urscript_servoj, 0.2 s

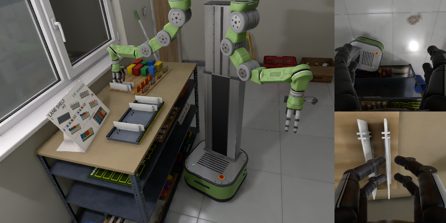R joints 78 39 8 44 144 112 55, 201 -741 95, 0 1 -100, 98 20 0, 14, tips 18 -15 147, 18 15 147, -18 15 147, -18 -15 146. L joints 68 -26 64 74 121 147 -113, 212 526 168, 0 0 -100, 97 26 0, 126, tips 18 74 147, 18 -74 147, -18 -74 147, -18 74 147. Torso joints 832. Base. Camera 1326 699 957, -62 -55 -56, -60 79 -10
servoj([1.3539, 0.6806, 0.1377, 0.7710, 2.5082, 1.9551, 0.9516]) # right
rq_move(226) # right
set_thumb([0.018, -0.015, 0.147]) # right
set_index([0.018, 0.015, 0.147]) # right
set_middle([-0.018, 0.015, 0.147]) # right
set_ring([-0.018, -0.015, 0.146]) # right
servoj([1.1947, -0.4523, 1.1196, 1.2914, 2.1108, 2.5640, -1.9642]) # left
rq_move(0) # left
set_thumb([0.018, 0.074, 0.147]) # left
set_index([0.018, -0.074, 0.147]) # left
set_middle([-0.018, -0.074, 0.147]) # left
set_ring([-0.018, 0.074, 0.147]) # left
set_torso([0.832])
set_base([0.000, 0.000, 0.0000])

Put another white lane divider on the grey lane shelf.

servoj([1.3646, 0.7367, 0.0754, 0.7112, 2.5563, 1.8472, 0.9984]) # right
set_middle([-0.018, 0.014, 0.146]) # right
servoj([1.1942, -0.4496, 1.1170, 1.2910, 2.1117, 2.5616, -1.9623]) # left
